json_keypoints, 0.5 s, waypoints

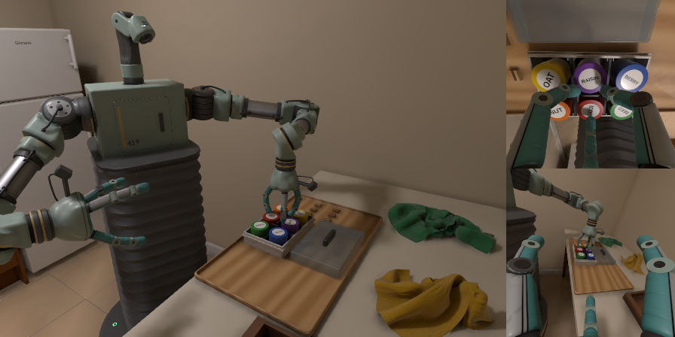R 471 -124 1065, -14 99 -7, 96 11 -27, 142, tips 0 -82 147, 71 41 147, -71 41 147. L 417 307 886, 1 -3 -100, 82 -58 3, 51, tips 0 26 147, 22 -13 147, -43 -25 147. Base. Camera 1115 -216 1384, -80 48 -37, 52 86 -1
{"right": {"points": [487.9, -242.4, 1073.6, 394.0, -133.0, 1087.3, 548.9, -114.6, 1043.3], "thumb": [0.0, -81.8, 146.7], "index": [70.7, 40.8, 146.7], "middle": [-70.7, 40.8, 146.7]}, "left": {"points": [416.0, 310.6, 1005.6, 446.5, 286.4, 886.6, 388.4, 327.6, 884.7], "thumb": [0.0, 25.6, 147.1], "index": [22.3, -13.1, 146.9], "middle": [-42.9, -24.8, 146.9]}, "base": [0.0, 0.0, 0.000]}

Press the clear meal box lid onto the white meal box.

{"right": {"points": [488.3, -242.1, 1073.4, 394.4, -132.8, 1087.3, 549.2, -114.3, 1043.0]}, "left": {"points": [525.5, 390.0, 1005.3, 558.6, 352.0, 892.7, 512.3, 384.3, 882.8], "thumb": [0.0, 25.5, 147.3], "index": [22.7, -13.0, 146.9], "middle": [-23.7, -14.0, 147.0]}}
